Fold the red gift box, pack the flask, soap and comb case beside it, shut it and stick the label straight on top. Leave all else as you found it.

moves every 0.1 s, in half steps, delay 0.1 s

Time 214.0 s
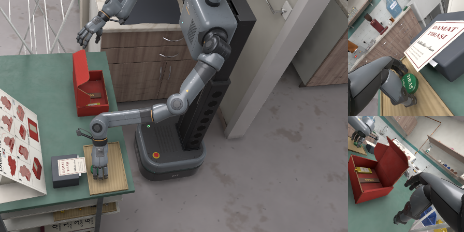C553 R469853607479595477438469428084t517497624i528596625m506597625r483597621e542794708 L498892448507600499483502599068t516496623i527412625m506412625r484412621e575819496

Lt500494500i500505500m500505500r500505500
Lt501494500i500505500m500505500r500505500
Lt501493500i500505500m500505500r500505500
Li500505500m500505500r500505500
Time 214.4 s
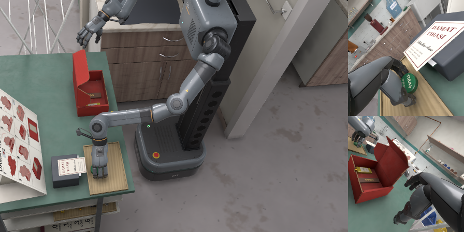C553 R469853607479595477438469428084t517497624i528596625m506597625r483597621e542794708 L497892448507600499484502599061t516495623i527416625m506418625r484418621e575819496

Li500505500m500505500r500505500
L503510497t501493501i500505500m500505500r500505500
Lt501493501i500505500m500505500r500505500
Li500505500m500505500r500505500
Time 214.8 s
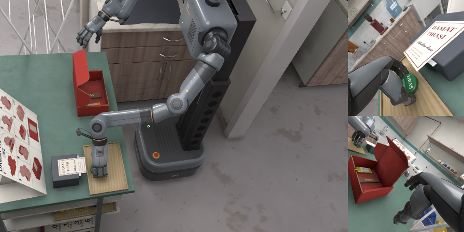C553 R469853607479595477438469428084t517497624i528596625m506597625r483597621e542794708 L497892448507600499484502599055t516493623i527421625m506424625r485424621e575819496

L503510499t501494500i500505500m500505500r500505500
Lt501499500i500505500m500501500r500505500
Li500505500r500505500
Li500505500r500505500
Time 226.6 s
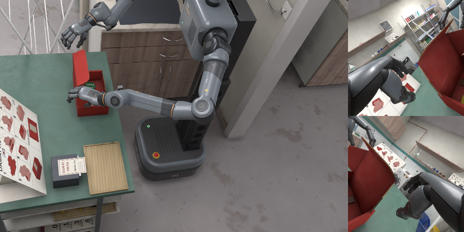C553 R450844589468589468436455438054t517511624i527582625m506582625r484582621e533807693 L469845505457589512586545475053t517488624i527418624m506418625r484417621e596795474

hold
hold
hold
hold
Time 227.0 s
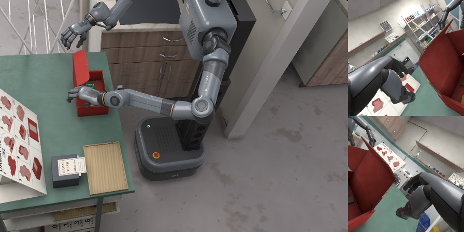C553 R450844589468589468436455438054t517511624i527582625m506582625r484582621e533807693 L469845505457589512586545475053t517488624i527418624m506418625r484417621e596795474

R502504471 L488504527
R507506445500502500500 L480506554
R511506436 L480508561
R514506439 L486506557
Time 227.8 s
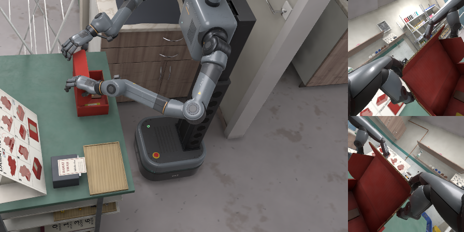C553 R454847570468589469436455438055t516511624i527582625m506582625r484582621e530817678 L464847524457589512586545476055t516489623i527418624m506418625r484417621e590809482

R507526498t501501499 L506526507
Lt502499500
Rt502501499
R500500500t502501500
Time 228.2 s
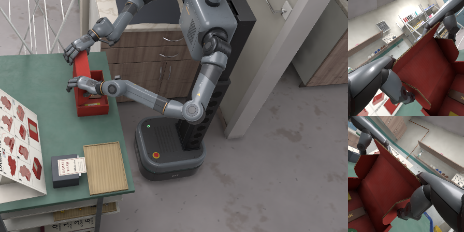C553 R456851570468589469436455438055t516511623i527582625m506582625r484582621e532819678 L465851525457589512586545476054t516489623i527418624m506418625r484417621e590812483

R504500501499500504500 L501502503499502504500t503499500
R518504504496500516500 L514506507496502516500
R531510507492500529500e569564504 L529508513495500530500t503499501
R541512511489500536500t502501501 L539510514493500538500
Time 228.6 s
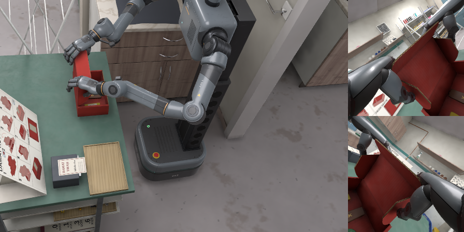C553 R458852570461586467439449439054t517511623i527582625m506582625r484582621e539826679 L467852525451586511582551474054t516489623i527418624m506418625r484417621e597820486

R542514513490502539500 L540510513491500542500
R536518511490502539500 L535514509491500542500
R533524510490500539500t501502500 L531520507492498540500
R531530509493500536500 L530522505493498538500t502499500
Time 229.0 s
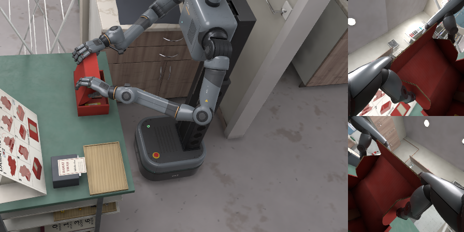C553 R465853572439569461457430444055t517511624i527582625m506582625r484582621e567845668 L474854528428569506565570469054t517489624i527418624m506418625r484417621e612838505

R530534511494502534500e654532347 L528524504491498535500
R532538512493502530500 L530528505493498531500
R532540512495502526500i500498500 L531532507494498528500
R524530511496502516500i500497500e544490456 L523524506496498518500t501498499
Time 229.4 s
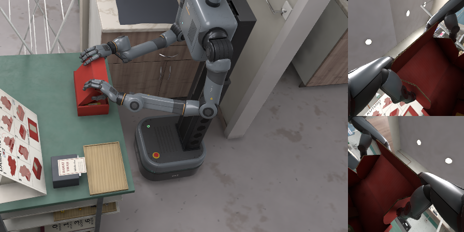C553 R471858573426552458473419447054t517512624i527584625m506582625r484582621e589848646 L480858529415552503549580466055t518489624i527418624m506418625r484417621e618845520

Lt500498499
R501504503499500502500
Ri500497500
hold
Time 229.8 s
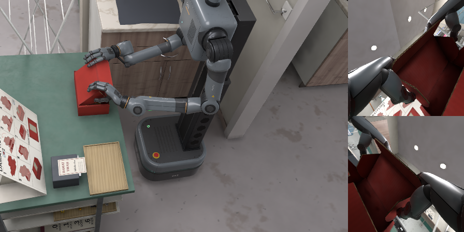C553 R474861575422546457479417449054t517512624i527583624m506582625r484582621e595847641 L483861529411546501543583464054t517489623i527418624m506418625r484417621e621846526

hold
hold
L504486484500502500500t500497500
Rt501500500i500498501 L509474469501504496500
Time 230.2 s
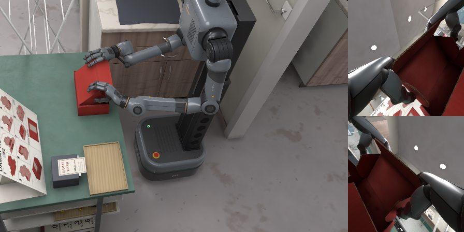C553 R474861575422546457479417449054t517512624i527582624m506582625r484582621e595847641 L483861529411546501543583464055t517489623i527418624m506418625r484417621e621845524

L509468469505502474500t500497501
Rt501500500 L509466480509500452500t500500501
Rt500501500 L509462488510500442500t500502500
Rt500501500 L509466493510500438500e462368329
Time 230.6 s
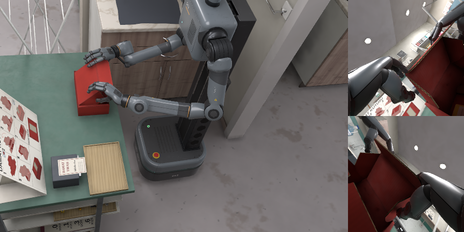C553 R474861575422546457479417449054t517511624i527582625m506582625r484582621e595847641 L486854524424565505560573468052t517487624i527418624m506418625r484417621e622833499

L508470495509500435500e437338345
L508474495507498434500e422326382
L502474501502490435500
Ri500498499 L498476510495484438500
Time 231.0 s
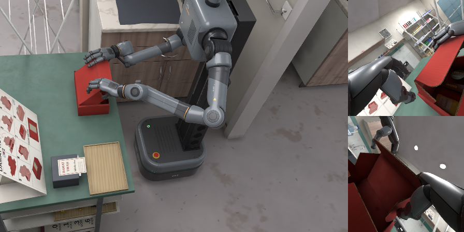C553 R474861575422546457479417449054t517511624i527582625m506582625r484582621e595847641 L488848523461591509587540473054t517489623i527418624m506418625r484417621e606800474

L493482525488482438500
L489486541487482442500
L486492567492480459500
L485500588496478477500
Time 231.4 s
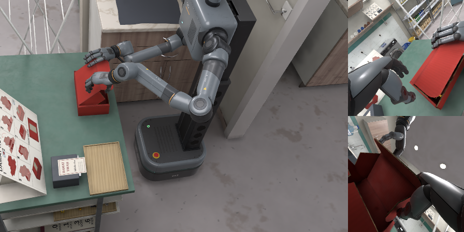C553 R474861575422546457479417449054t516511624i527581624m506582625r484582621e595847641 L487845529501600501599499485054t517489623i527418624m506418625r484417621e585794477

L487508595496478488500
Rt501501500 L488514585496480492500
Ri500500501 L497526556499488496500
L504532523e491514512
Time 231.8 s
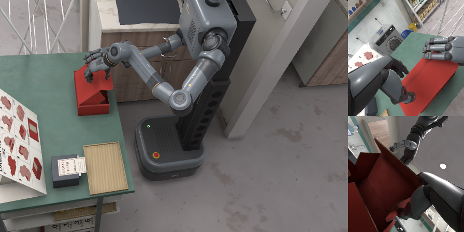C553 R474861575422546457479417449054t517511624i527581624m506582625r484582621e595847641 L485847548511599500599489501054t517489623i527418624m506418625r484417621e571802486

L508524503500498500500
hold
hold
hold
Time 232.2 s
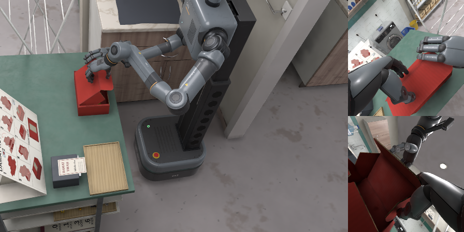C553 R474861575422546457479417449054t517511624i527582625m506582625r484582621e595847641 L486851550511599500599489503054t517489623i527418624m506418625r484417621e571803487

R493488512t501498500i500502500m500503500r500503500e494502521
R487476525501502496500t501491500i501508499m500508500r499508500e485506546
R479478522502504477500t501484500i501515500m500514500r499513500
R476488513502508458500t501484500i502517500m500517500r499513500 Lt499500501
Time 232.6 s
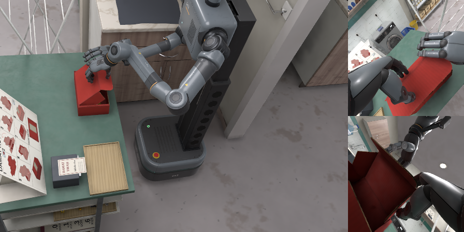C553 R472858578423549458475418448064t517506624i527587625m506587625r484587621e591848650 L486851550511599500599489502054t517489623i527418624m506418625r484417621e571803487

R473494505503512446500t500483498i501514500m500517500r499516500
R470502500504512442500t499490498e361466624
R467512498511508442500i500505498r499508500e351446594
R466520494518502445500e352432561
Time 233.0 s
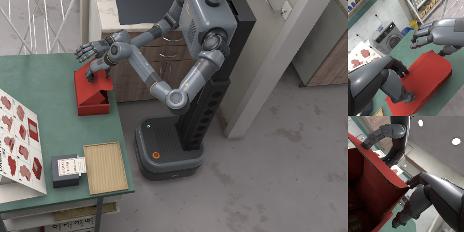C553 R467859579446577465442436450096t517488622i529603625m506606625r482605621e564842673 L486851550511599500599489502054t516489624i527418624m506418625r484417621e571803487

R464526487527492450500
R461534484534482455500 Lt501500499
R463540484533476461500
R470542483528472470500
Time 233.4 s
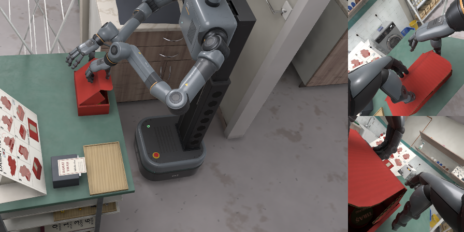C553 R460867578479596482429472435096t517487622i529602625m506607625r482607621e534824676 L486851550511599500599489502054t517488624i527418624m506418625r484417621e571803487

R482544485518468481500
R491546488507466492500 Lt500499500
R498550493503464497500
R498546493501466498500
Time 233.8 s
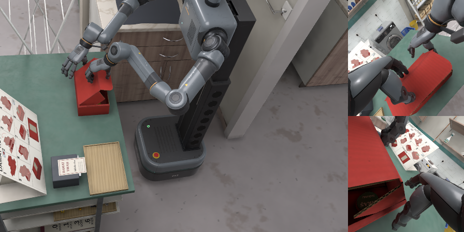C553 R456877575493599491445489417096t517487622i529602625m506607625r482607621e524815670 L486851550511599500599489502054t517489623i527418624m506418625r484417621e571803487

R498528495501480498500
hold
hold
hold
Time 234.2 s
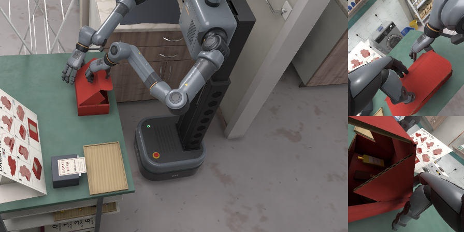C553 R456882575496599491456490411096t517487622i529602625m506607625r482607621e522813668 L486851550511599500599489502054t517489623i527418624m506418625r484417621e571803487

hold
hold
R504502501 L506510500501500515500t500500501
R507502505 L513520498499500532500
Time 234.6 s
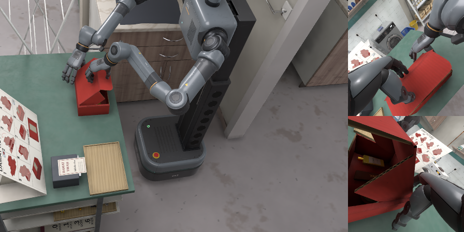C553 R456882575495599491456490411096t517487622i529602625m506607625r482607621e522813668 L486851550510600500600490502054t517489623i527418624m506418625r484417621e573804486

R509500505 L518528498499498538500
R509502505500498500500 L517528500501498539500
R506502502i501505498 L513530500501500537500
Ri501506498 L508530501500500536500
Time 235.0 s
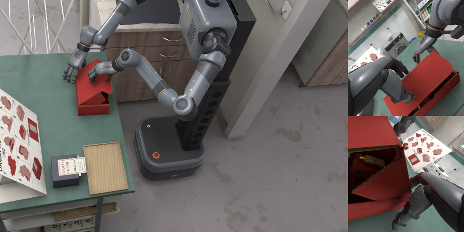C553 R458883576495599491456490411096t517487622i529603625m506607625r482607621e523813670 L488856550483598500598517503054t517489624i527418625m506418625r484417621e585811484

L504530499499500532500t501499499
Ri501505498 L501530498500500528500e535528509
R500500500i500501500 L496528499501500522500
L492526497499500515500
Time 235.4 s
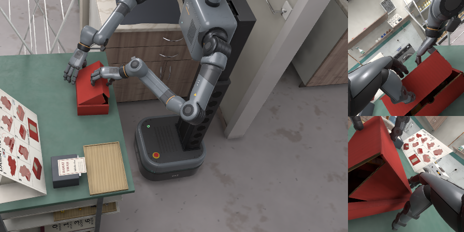C553 R458883576496599491456490411096t517487622i529608623m506607625r482607621e523813670 L488861549462592499592538503055t517489623i527418625m506418625r484417621e592817486

Ri500499500 L486524497
R500500500 L484522496501500504500t500498500
L489522496502500507500
L495522496500498511500t501497501
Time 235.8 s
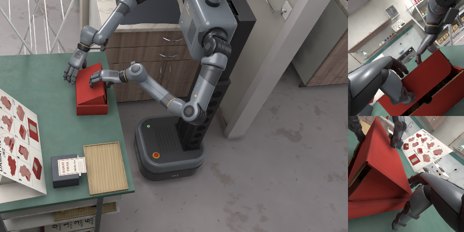C553 R458883576496599491456490411096t517487622i529607623m506607625r482607621e523813670 L486865549458591498591542502056t517490623i527418625m506418625r484417621e593820487

Ri500499501 L503520497499498519500
L511520500500500523500t500496501
L508516501501500515500
L502508501500500506500t500496500
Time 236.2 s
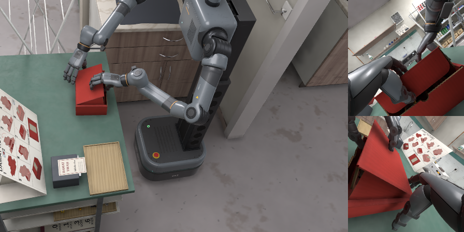C553 R458883576496599491456490411096t517487622i529607623m506607625r482607621e523813670 L487870549446584498584554502055t517489624i527417625m506418625r484417621e599825491

Ri500498501 Lt500498500r500502500
Lt500495499i500503500m500502499r501506500
Lt501494499i500504500
R495492509500504500500i500498501 L498502499501502492500m500502500
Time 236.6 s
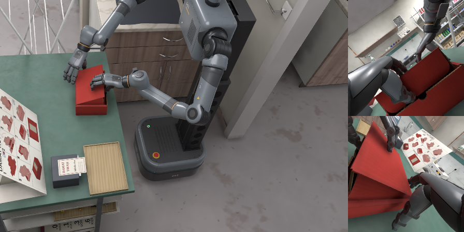C553 R458882576496599491456490411096t517487622i529607623m506607625r482607621e523813670 L487870549445584498584555502055t517489624i527417625m506418625r484420621e599825491

R486476520500510500500 L496500499500504477500t501493500i500504500m500502500r500501500
R479450535500512500500 L496500499500506466500
R480428548500510500500i500501500 L494502498499508463500t500496500i500503500e451454476
R489420558500510500500 L496504501499506463500t499498500i500502500r500501500
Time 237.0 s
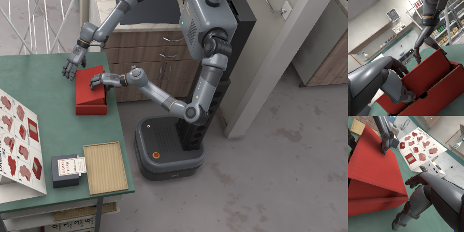C553 R456877580495599491451490414096t517487622i529605624m506607625r482607621e523811673 L487869549457590500590543500052t518487624i527419625m506419624r485422621e595821488

R504426565500510500500 L496506499499506463500i500501500m500501500
R523438577500510500500 L500508500499504463500t499498500i500500501
R539452587501512498500 L502510501498502465500t500498500
R547464592501516498500 L504510501499500468500
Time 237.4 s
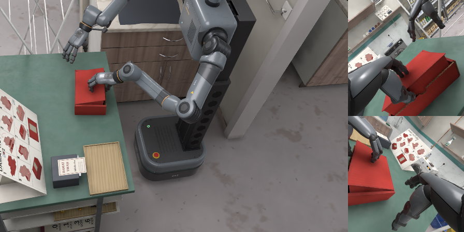C553 R458860596493599491443489418096t517487622i529604624m506607625r482607621e530802693 L487871549485599500599515496054t517488624i527419625m506418624r485423621e582811485

R551466593501516498500 L501512503500500472500i500501500
R539476568501510498500 L501512503498500476500i500501499m500499500r500495500
R519488530 L502512501499500480500t500501500
L498512499498500487500e479488505
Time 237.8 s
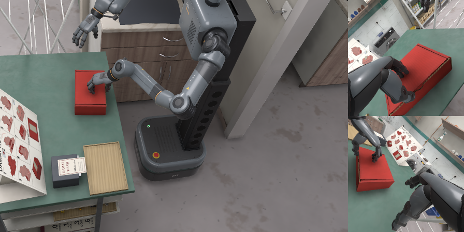C553 R467853613493599492436489424096t517487622i529604624m506607625r482607621e540795705 L488873549504600500600496496053t517487624i527417625m506419624r485421621e576808487

L497510497r500498500
hold
R500500500 L500500500500500500500m500499501
hold
